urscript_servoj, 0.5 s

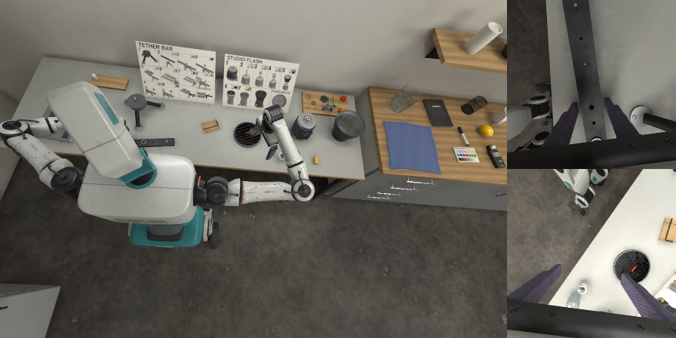R joints 120 90 -100 118 -81 107 -86, 329 -430 255, 0 0 -100, 90 43 0, 128. L joints 84 58 -110 111 78 -68 -27, 400 279 14, 0 0 -100, 99 13 0, 58. Torso joints 389. Base. Camera -161 -278 1218, 35 -11 -93, 2 -99 12
servoj([2.0918, 1.5677, -1.7488, 2.0511, -1.4071, 1.8748, -1.5058]) # right
rq_move(0) # right
servoj([1.4667, 1.0178, -1.9147, 1.9325, 1.3554, -1.1939, -0.4736]) # left
rq_move(140) # left
set_torso([0.389])
set_base([0.000, 0.000, 0.0000])

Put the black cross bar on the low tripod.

servoj([1.4671, 1.0175, -1.9140, 1.9333, 1.3555, -1.1940, -0.4725]) # left
rq_move(220) # left
